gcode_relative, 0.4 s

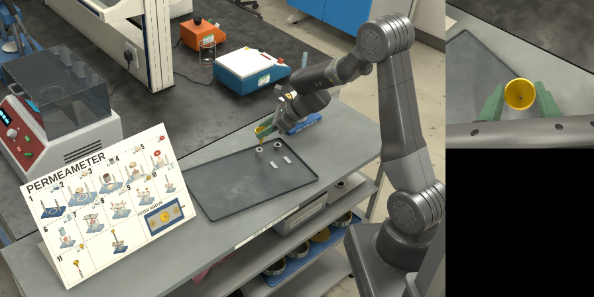R 506 341 111, 21 67 -72, 95 -30 -1, 43. Base. Camera -779 572 1140, 76 -6 -65, -7 -100 1

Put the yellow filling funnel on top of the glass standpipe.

G91 G1 X34.7 Y-32.6 Z79.7 A0.0 B-0.2 C-7.3 S37.3
